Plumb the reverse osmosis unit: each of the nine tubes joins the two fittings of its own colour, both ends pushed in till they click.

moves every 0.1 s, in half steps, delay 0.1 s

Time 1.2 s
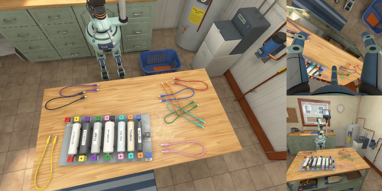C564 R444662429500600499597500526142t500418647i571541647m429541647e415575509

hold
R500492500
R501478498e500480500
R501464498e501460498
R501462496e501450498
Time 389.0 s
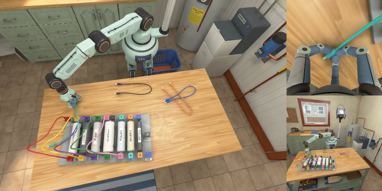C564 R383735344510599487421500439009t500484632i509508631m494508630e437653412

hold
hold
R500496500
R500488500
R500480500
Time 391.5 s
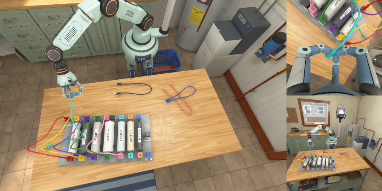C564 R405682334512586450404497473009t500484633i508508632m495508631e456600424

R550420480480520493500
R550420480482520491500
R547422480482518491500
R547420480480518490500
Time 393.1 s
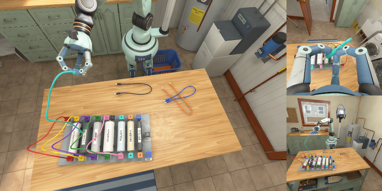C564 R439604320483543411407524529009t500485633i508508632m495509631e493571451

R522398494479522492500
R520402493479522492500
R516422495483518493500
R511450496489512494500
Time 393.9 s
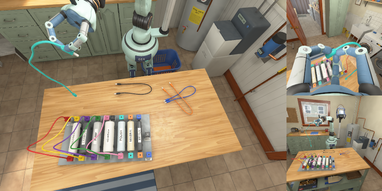C564 R445574318466526410418539542009t500485633i508508632m495509631e498569455

hold
hold
hold
hold
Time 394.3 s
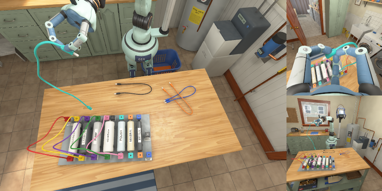C564 R445574318466526410418539542008t500485633i508508632m495509631e498569455

R486520512501502498500
R473544527504502495500
R460564540506502495500
R453578547508502493500
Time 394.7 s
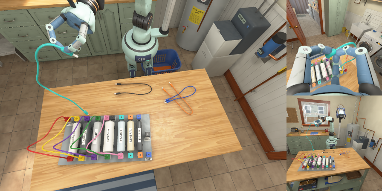C564 R442579321465527410419540543008t500485633i508508632m495509631e498569457

R447586548509504492500t500512493i490490491m508489491
R447584548509504492500t500513492i489490490m509489490
R450582548508502493500t500515491i487489488m511488489
R449584549508502493500t500516490i486488487m512487487
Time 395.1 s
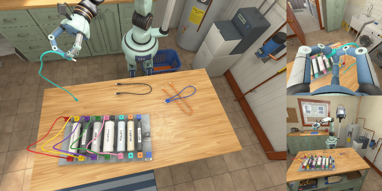C564 R431596331465535413423541548009t500484633i508509632m495509631e498568460

R449584549510504493500t500512493i490490491m508489491
R450584548510504493500t500513493
R457588548508504493500t500513492
R468594546509506494500t500512493
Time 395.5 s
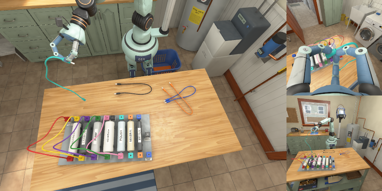C564 R418617343465543417426542553009t500485633i508509632m495509631e495569459

R501598536517514500500
R531594523522524507500t500513492
R539562511518520509500t500514491i488489489m510488489
R534536505512512507500t500515490i486488487m512487487
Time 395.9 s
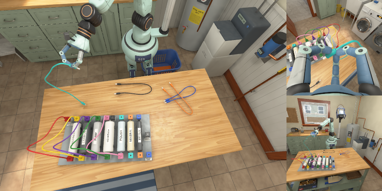C564 R418635350457551425432536564009t500485633i508509632m495509631e495569459

R525526503508506506500t500516489i486488486
R524520498507506508500t500513492i490490490m508489491
R525516496504506508500t500512493i490490491
R525516496504504508500
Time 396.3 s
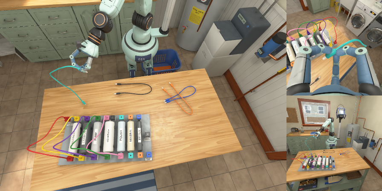C564 R424641350449553432435528571009t500485633i508509632m495509631e497569459

R524516498505504506500
R523516499505506506500
R542528494508508513500
R574548485510510527500
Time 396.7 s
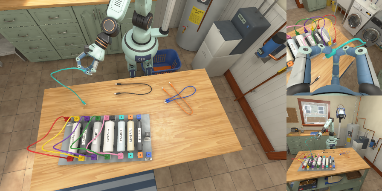C564 R429645350444552436437522574009t500485633i508509632m495509632e498569458

R595566476509508539500
R595572469502504544500
R583574465497500538500
R573572462496498529500t500514492i489489490m509488490
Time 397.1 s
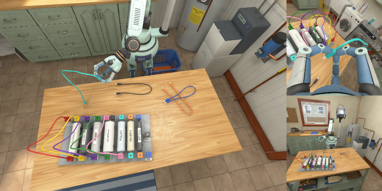C564 R449659345427536442438500578009t500484633i508509632m495509632e502575439

R563572459495498524500t500512493i490490491m508489492
R556576454496498522500
R551578451496498522500m508489491
R548580448495498524500
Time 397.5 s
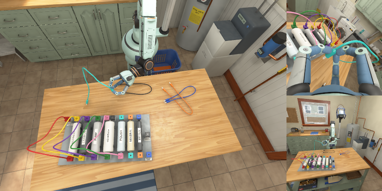C564 R463674336423521440437492577009t500484634i508508632m495509632e509590417

R546580447493498522500
R545580449495498521500
R534576453499498519500t500513492i489490490m509489490
R514568461506498515500t500515491i488489489m510488489
